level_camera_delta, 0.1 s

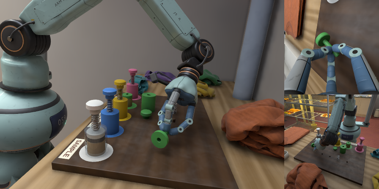R 77 231 439, -38 70 -61, 36 71 60, 4, tips 0 -6 144, 10 4 146, -11 5 146. Base. Camera 297, 1 31 95, 100 -4 0

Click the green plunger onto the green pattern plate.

R501487500513501492496t500503499i489498495m512497494 B500500500
